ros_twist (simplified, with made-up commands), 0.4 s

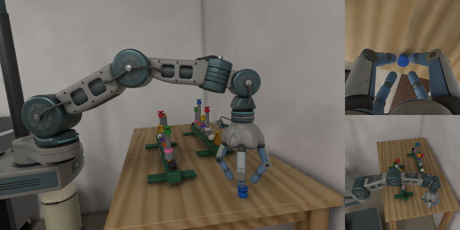R 668 -281 882, -1 0 -100, 81 -58 -1, 42, tips 0 -30 157, 31 0 158, 0 31 158, -31 0 157. Base. Camera 369 -731 1150, 23 96 -16, 97 -24 -6

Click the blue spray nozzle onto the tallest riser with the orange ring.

twist: {linear: {x: 0.002, y: -0.002, z: -0.015}, angular: {x: 0.00, y: 0.00, z: 0.00}}
gripper: {position: 0.042}
thumb: {thumb_x: 0.000, thumb_y: 0.000, thumb_z: 0.000}
index: {index_x: 0.000, index_y: 0.000, index_z: 0.000}
middle: {middle_x: 0.000, middle_y: 0.000, middle_z: 0.000}
ring: {ring_x: 0.000, ring_y: 0.000, ring_z: 0.000}
cmd_vel: {linear: {x: 0.000, y: 0.000}, angular: {z: 0.000}}
